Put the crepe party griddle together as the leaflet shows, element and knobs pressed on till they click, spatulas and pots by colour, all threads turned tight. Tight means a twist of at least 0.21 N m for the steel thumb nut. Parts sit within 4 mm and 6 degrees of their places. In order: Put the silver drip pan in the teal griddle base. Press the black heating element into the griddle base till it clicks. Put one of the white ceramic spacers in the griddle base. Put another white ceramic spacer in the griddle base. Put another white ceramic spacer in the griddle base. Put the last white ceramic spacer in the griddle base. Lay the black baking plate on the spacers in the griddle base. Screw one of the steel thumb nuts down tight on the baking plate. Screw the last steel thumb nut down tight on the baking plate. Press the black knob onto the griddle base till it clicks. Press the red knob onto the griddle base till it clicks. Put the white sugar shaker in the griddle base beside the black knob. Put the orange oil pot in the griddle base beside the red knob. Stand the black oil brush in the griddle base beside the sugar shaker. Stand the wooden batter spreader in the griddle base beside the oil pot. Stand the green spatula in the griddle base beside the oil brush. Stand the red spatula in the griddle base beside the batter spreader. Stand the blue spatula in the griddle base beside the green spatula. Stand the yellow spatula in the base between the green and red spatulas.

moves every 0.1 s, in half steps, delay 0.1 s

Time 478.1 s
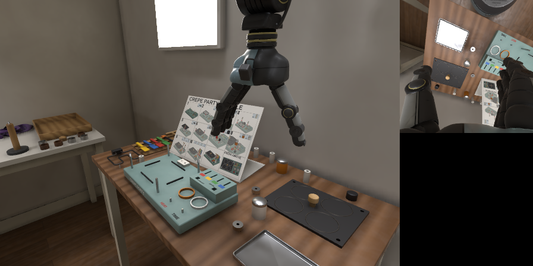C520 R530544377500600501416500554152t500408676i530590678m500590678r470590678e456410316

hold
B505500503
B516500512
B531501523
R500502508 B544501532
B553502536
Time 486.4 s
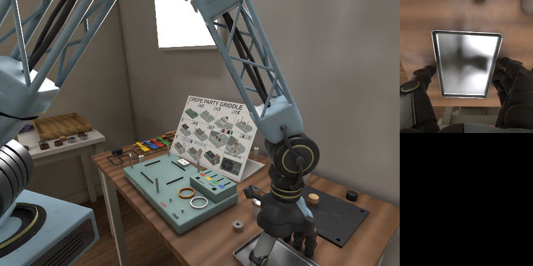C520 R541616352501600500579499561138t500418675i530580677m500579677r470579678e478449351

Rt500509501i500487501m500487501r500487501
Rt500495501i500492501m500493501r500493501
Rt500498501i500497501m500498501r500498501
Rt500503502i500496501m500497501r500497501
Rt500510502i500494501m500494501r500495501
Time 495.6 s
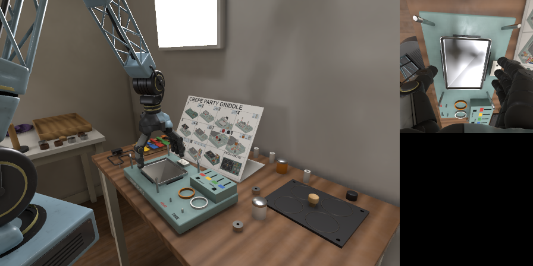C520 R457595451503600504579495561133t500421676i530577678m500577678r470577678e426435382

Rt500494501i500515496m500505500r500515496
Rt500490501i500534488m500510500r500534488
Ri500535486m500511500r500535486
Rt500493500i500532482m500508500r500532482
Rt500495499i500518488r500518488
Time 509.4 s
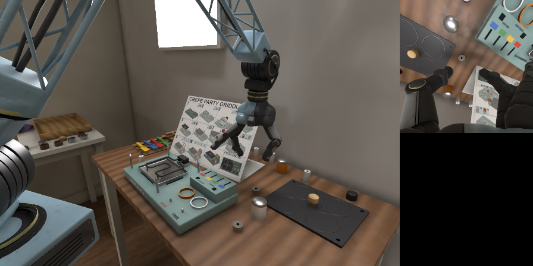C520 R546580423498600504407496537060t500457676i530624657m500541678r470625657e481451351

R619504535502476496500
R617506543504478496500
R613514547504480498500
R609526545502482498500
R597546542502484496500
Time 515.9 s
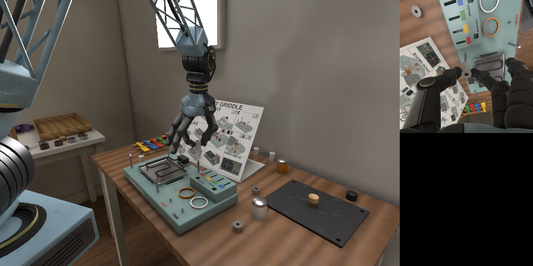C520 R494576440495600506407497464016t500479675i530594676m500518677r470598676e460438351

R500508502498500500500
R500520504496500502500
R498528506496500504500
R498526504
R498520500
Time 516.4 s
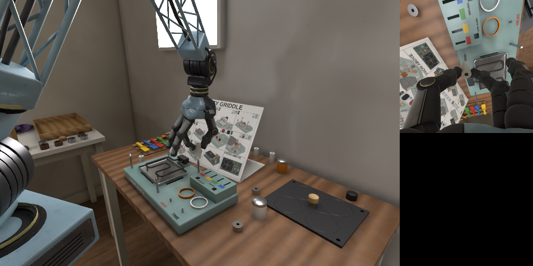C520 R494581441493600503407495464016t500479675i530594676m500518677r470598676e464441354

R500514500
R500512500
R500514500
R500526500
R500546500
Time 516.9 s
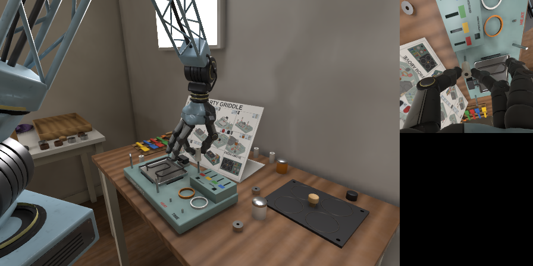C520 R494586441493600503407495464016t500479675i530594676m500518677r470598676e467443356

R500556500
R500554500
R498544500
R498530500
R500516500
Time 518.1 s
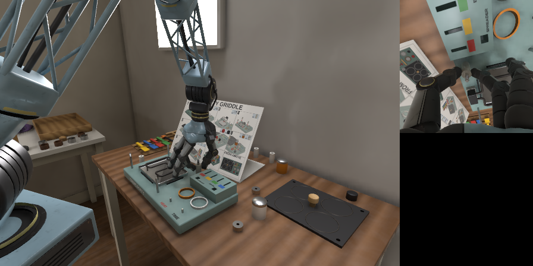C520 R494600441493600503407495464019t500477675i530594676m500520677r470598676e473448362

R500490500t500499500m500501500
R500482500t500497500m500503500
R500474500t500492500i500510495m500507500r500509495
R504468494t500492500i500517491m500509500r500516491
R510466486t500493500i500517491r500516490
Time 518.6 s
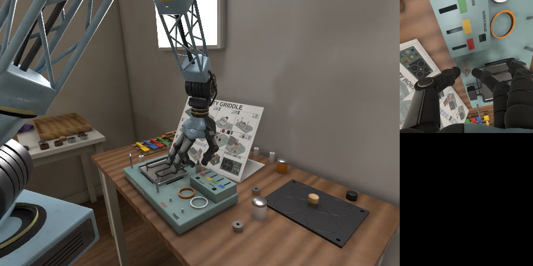C520 R494594441493600503407495464030t500472676i530602673m500525678r470605672e471446359

R517468478i500516489r500513491
R521472474i500514490r500507495
R514484482i500512491r500508493
Rr500506495
Ri500503497r500508493
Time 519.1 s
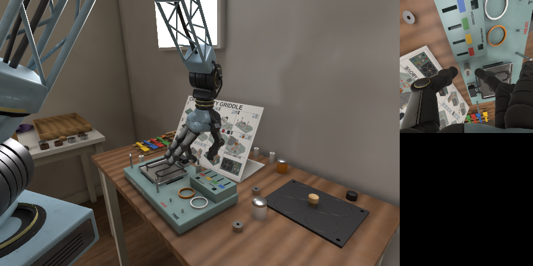C520 R498589436493600504407495464038t500468676i530623659m500529678r470618662e468443354

Ri500502498
Rm500501501
Rt500491503i500496503m500509503r500497502
Rt500471507i500485512m500527506r500486511
Rt500452504i500474517m500548503r500474517
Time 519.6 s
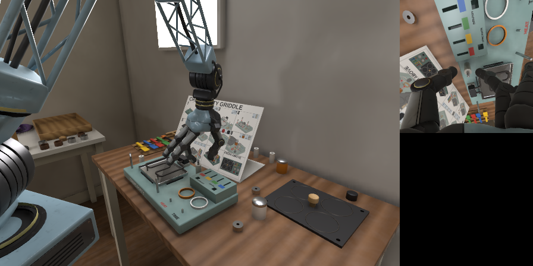C520 R498589436493600503407495464055t500460678i530620661m500539681r470620661e468443354

Rt500448498i500471517m500549498r500471517
Rm500533495
Ri500489505m500519495
Rt500489496
Rt500495498
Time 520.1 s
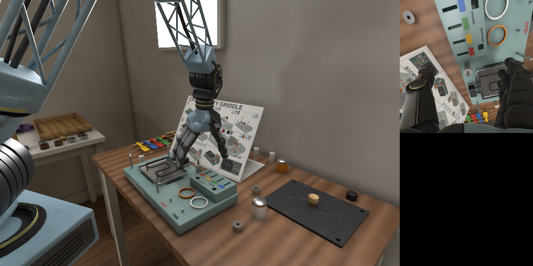C520 R498589436493600503407495464152t500409677i530591678m500590678r470591678e468443354

R506500498t500499498i500497500m500499499r500497500
R534498493504498500500t500504499i500494500m500494500r500494500
R568494486508496500500t500508500i500491500m500491500r500492500
R598496482512498500500t500510500i500490500m500490500r500490500
R614500487512502500500t500511500i500490500m500490500r500490500
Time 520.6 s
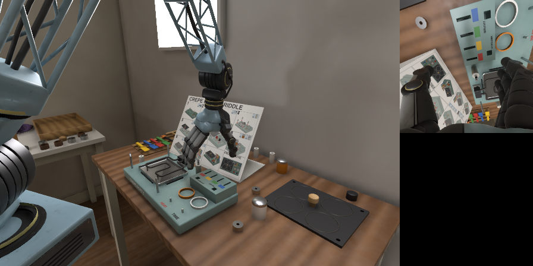C520 R511588434493599508407497463143t500415676i530582678m500581678r470582678e474446349

R622506495512506502500t500509500i500490500m500490500r500489500
R624510503514508502500t500507500i500489500m500489500r500489500
R624514509514504502500t500506500i500489500m500489500r500489500
R624514513512500502500t500506500i500489500m500489500r500489500
R624516515512498502500t500507499i500489500m500489500r500489500
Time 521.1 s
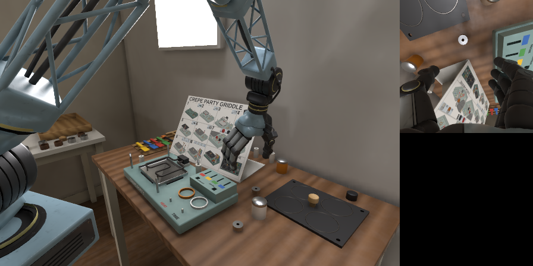C520 R544590435490598520406497465115t500427677i530565678m500565678r470565678e493461342

R622516519512500502500t500508499i500488500m500489500r500488500
R615518527512516502500t500508499i500488500m500489500r500488500
R605522536512536502500t500509500i500488500m500489500r500488500
R581520550512550500500t500510500i500488500m500489500r500489500
R557512563510558498500t500511500i500489500m500488500r500489500
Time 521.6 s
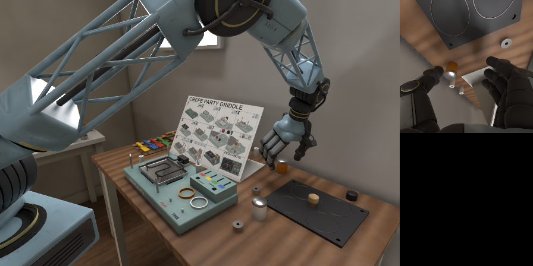C520 R574595443492594532401496486088t500438676i530548678m500549678r470548678e508480345

R530498585510558496500t500511500i500495500m500495500r500495500
R508490598510554496500t500510500i500496500m500495500r500495500
R494488584508540496500t500510500
R489488560506524496500t500511500i500498500
R491490536504514498500t500508499i500495499m500495499r500495499
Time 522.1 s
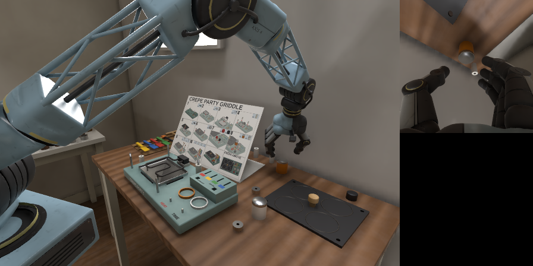C520 R578594464508592539404497527066t500452676i530542678m500541678r470541678e504478361

R493492524504508498500t500501500i500499500m500499500r500499500
R496496512502504498500t500501500
Rt500502500r500502500
Rm500501500
Rt500502500
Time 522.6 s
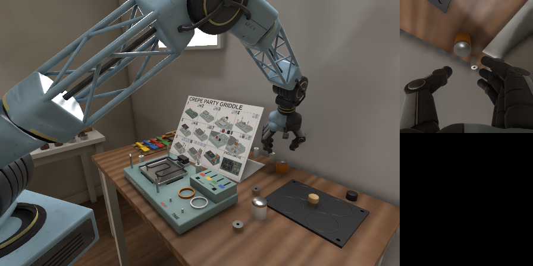C520 R577593467510591540405497530061t500456676i530540678m500540678r470540678e502477363

R498502504i500498500m500498500r500498500
R493514526t500504500i500495500m500494500r500494500
R489528548t500508500i500491500m500491500r500491500
R487540558t500511500i500489500m500489500r500489500
R489544554t500512500i500488500m500488500r500488500
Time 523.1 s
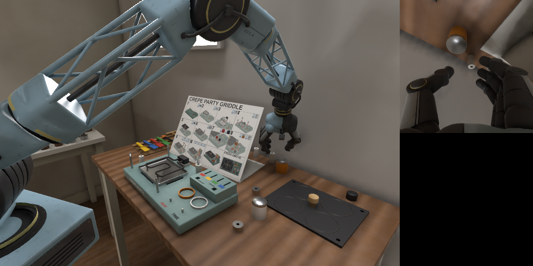C520 R575598476510591540405497530047t500462676i530533678m500533678r470533678e503481369

R491546538t500512500i500488500m500488500r500488500
R495546522t500512500i500488500m500488500r500488500
R498536508t500512500i500493500m500494500r500490500
R498524504t500507500i500495500m500494500r500495500
R498512500t500505500i500496500m500496500r500496500
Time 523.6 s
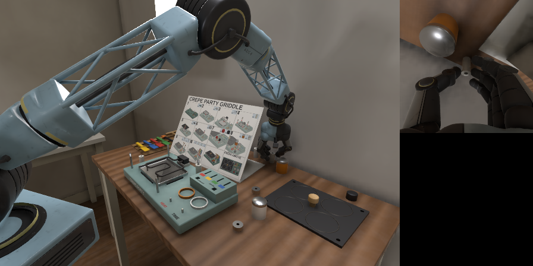C520 R574609482510591540405497530018t500478676i530519678m500520679r470517678e505488375

Rt500501499i500499499m500498499r500500499
R500500498t500504498i500498499m500496498r500498499
R502494498t500508497i500497499m500495498r500497499
R506474486t500509497i500497499m500494498r500496499
R511452472i500497499m500493498
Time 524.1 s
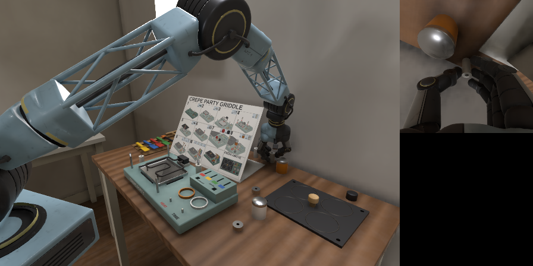C520 R575606479510591540405498530016t500481675i530515677m500520679r470514677e505487374

R517432458500502500500i500497499m500491497
R523420449502502502500r500498500
R524416433m500490497
R518418416500502500500
R492432404
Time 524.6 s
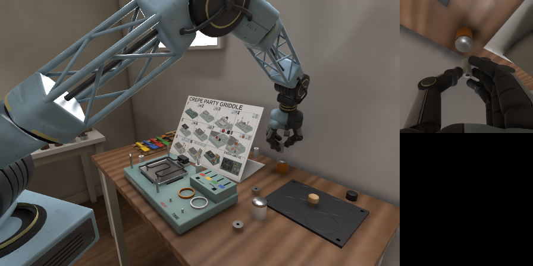C520 R580587464511591540405497532016t500481675i530512676m500520679r470512677e501474359

R464450397500502500500
R436462402
R414466418500502502500
R395466442
R387468465498502500500
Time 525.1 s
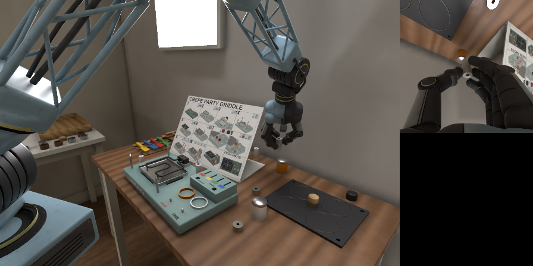C520 R561576441512591541406498534016t500481675i530512676m500520679r470511677e485453341

R380478497498504500500
R377490525498504502500
R381500545
R385506555498502502500
R387506559500504500500
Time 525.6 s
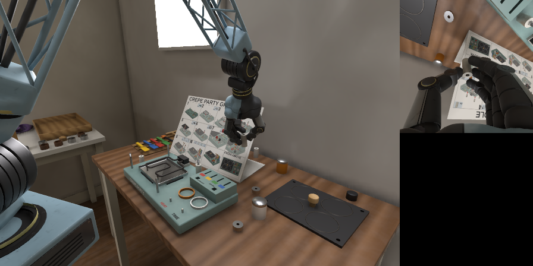C520 R526574449514591539407498537016t500481675i530512676m500520679r470511677e465440346

R387504561500504500500
R389504557
R393504555500502502500e457488537
R391504555500502502500e469492527
R389504555498504500500e477496525
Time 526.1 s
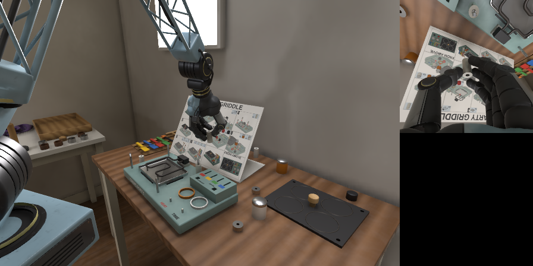C520 R496575465515591538408498540016t500481675i530512676m500520679r470511677e452436358

R387508557m500489496e481500530
R387510557500502502500e485504534
R391514557e493506538
R397514556502504502500e499510540
R419512544e489506538
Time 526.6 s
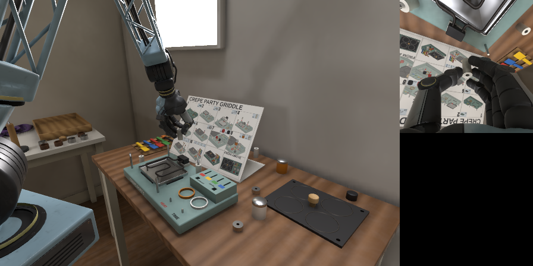C520 R469578479515591538409498542015t500481675i530512676m500520679r470511677e448437368

R443506529e481502530
R466502517e486502518
R482502510e492502512
R492502504e496502506
R496500502e500500502
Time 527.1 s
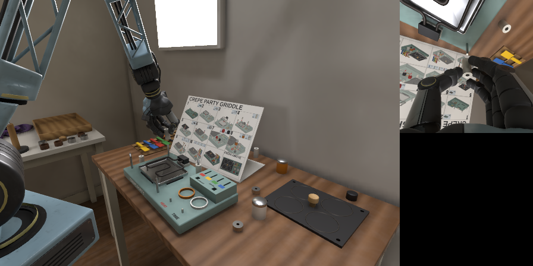C520 R460579483515591538410497543015t500481675i530512676m500520679r470511677e445437373

Re502500500
hold
R500502500
R502512498500502504500
R504524498502502510500
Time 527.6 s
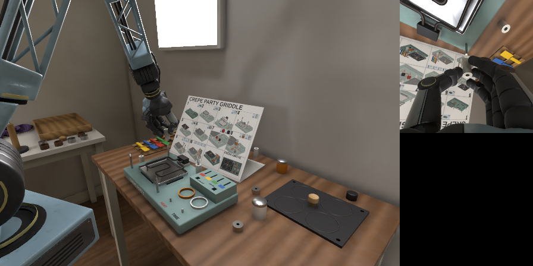C520 R460581483514591538410495544015t500481675i530512676m500520679r470511677e446437373

R506526500502500510500
R502524500
R498518500
R498514500
R502514500
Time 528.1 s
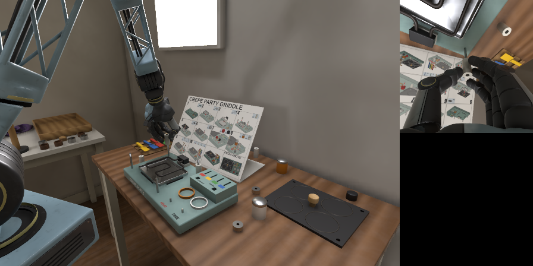C520 R460586483510592539410492543015t500481675i530512676m500520679r470511677e450440376

R502518498
R498528500
R500538500
R500542500
R500540500
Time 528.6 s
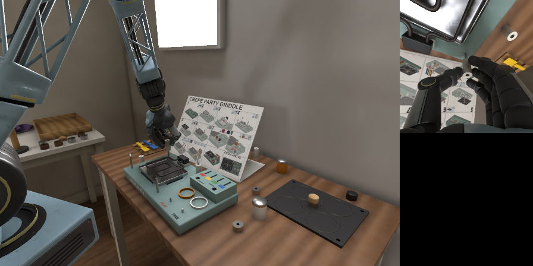C520 R461596484510592539410492543015t500481675i530512676m500520679r470511677e450443382

R500530498500500498500
R500520500
R500510500
hold
hold
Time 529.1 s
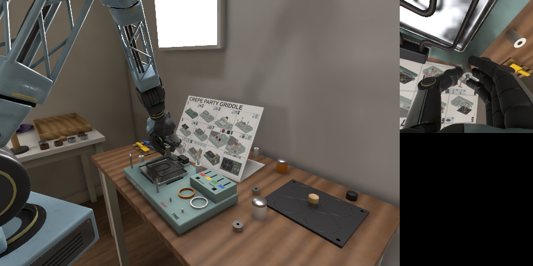C520 R461600484511592539410492543015t500481675i530512676m500520679r470511677e447444387

hold
Rt500504499m500490497
R500500500t500502500m500496499
Rt500499500m500501500
R500498500i500501500r500501500
R500496500i500502500m500501500r500502500
R500492500t500499500m500501500
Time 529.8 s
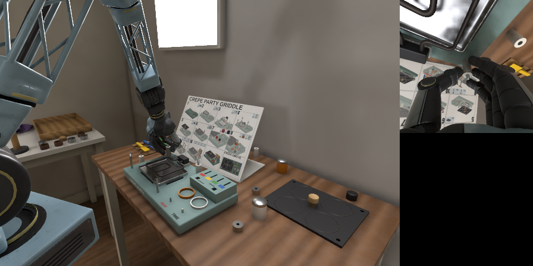C520 R461599484511592539410492543019t500480675i530512676m500522679r470512677e447444387

R500482500t500497500i500504500m500502500r500504500
R498472498t500492500i500509501m500506499r500509501
R492456500496494502500t500489500i500513501m500508499r500514501
R480444500490488504500t500487500i500515501m500510499r500516501e535494451
R458448501482476506500t500487501i500515501m500510500r500515501e543504461
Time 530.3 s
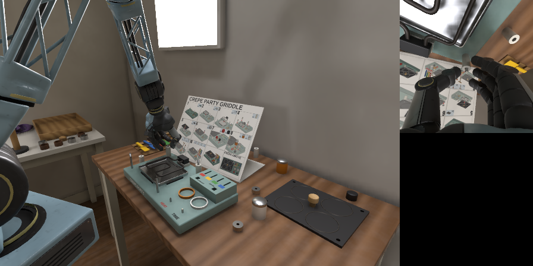C520 R459592483510592537409493541032t500472675i530523677m500528678r470522677e451442379

R432460502476464505500t500487501i500514501m500511500r500514501e552518483
R420478502472456505500t500490500i500511500m500509500r500511500
R416494502468452503500t500494500i500507500
R416524504466452501500m500502500
R420552504468456499500
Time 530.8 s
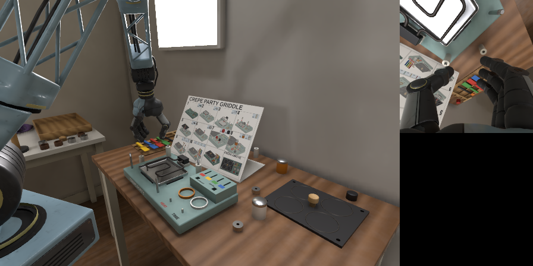C520 R438586483497599511400497503059t500458676i530540678m500540678r470540678e462450384

R444566503476468497500
R470564499488484498500
R490544498
hold
R500500500
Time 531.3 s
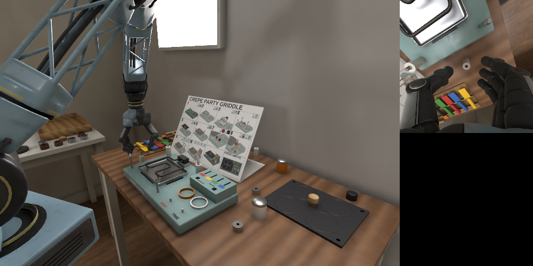C520 R430599483497600500401497488059t500458676i530540678m500540678r470540678e464459397

hold
Rt500501500m500499500
R500508500t500504500i500496500m500496500r500496500
R500518502500498500500t500508500i500493500m500492500r500493500
R498526504t500511500i500489500m500490500r500489500
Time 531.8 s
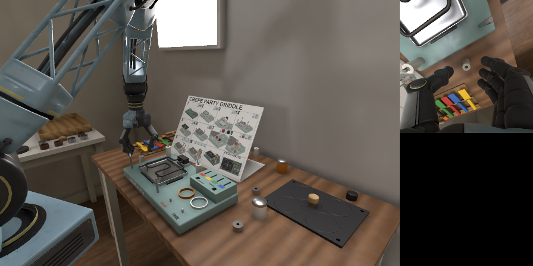C520 R430602483497600500401497488051t500462676i530536678m500536678r470536678e464460398

R498532502t500512500i500488500m500488500r500488500
R498532500t500513500i500488500m500488500r500488500
R500528500t500513500i500489500m500488500r500488500
R500520500t500512500i500489500m500488500r500488500
R500514500t500503499i500499500m500498500r500499500
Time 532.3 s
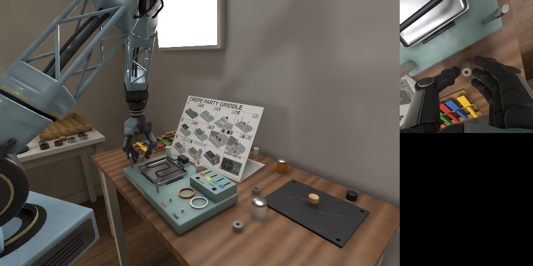C520 R430608484497600500401497488020t500477676i530521678m500520678r470520678e464464403

R500508500t500506498i500497499m500497499r500497499
Rt500508497i500497499m500495498r500498499
Rt500509497m500494498r500496499
R500496498i500496499m500493498r500496499
R500480500i500497499r500497499
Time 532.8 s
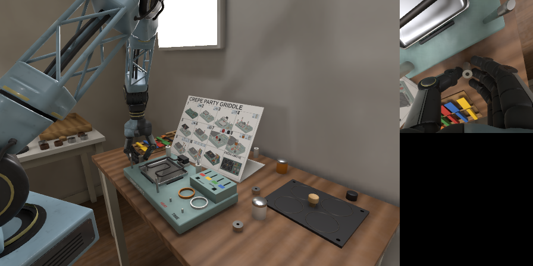C520 R430609484497600500401497488016t500482675i530517677m500521678r470516677e464464403

R500458500m500491497
R500430496500504500500e497470462
R500406492500510500500r500499500
R497394476500514502500
R493394458500514500500
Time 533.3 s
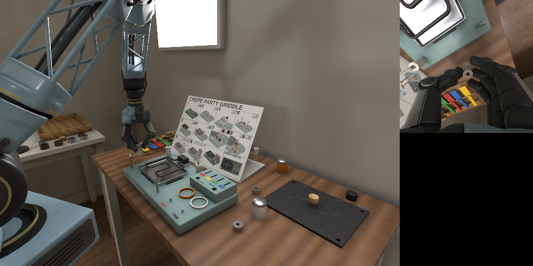C520 R429589481497600501400497494016t500482675i530515676m500521679r470514677e461453391

R492418432498514500500
R488448408498514500500
R490474414498512500500
R492488436
R495498460498504502500
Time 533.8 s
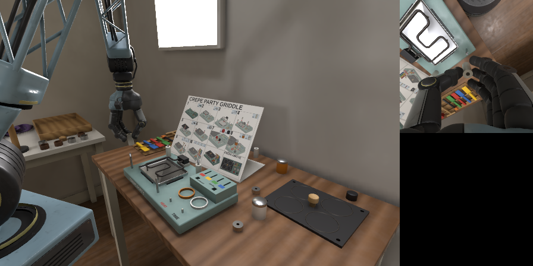C520 R426576462498600501400498504016t500482675i530515676m500521679r470514677e450438370

R499500474e498492482
R498498486e504498490
hold
hold
hold
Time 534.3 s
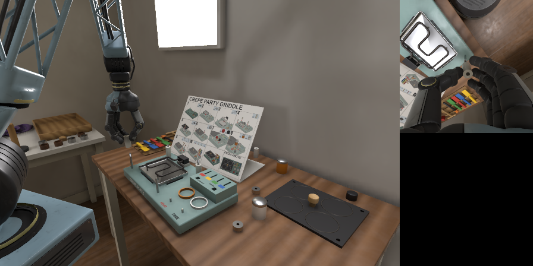C520 R426576458497600500400497505016t500482675i530515676m500521679r470514677e449437368

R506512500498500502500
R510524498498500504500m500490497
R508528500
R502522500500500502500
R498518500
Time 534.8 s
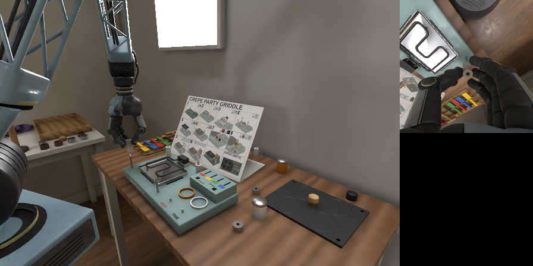C520 R427582458495600499400495505016t500482675i530515676m500521679r470514677e453440371

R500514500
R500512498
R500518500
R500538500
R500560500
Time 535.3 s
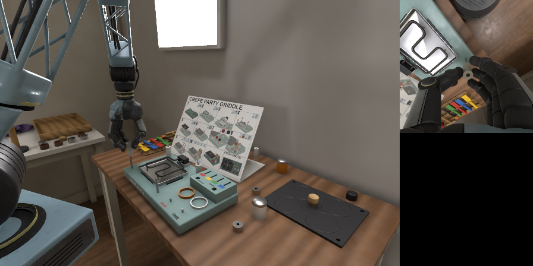C520 R427586458495600499400495505015t500482674i530515676m500521678r470514677e455442374

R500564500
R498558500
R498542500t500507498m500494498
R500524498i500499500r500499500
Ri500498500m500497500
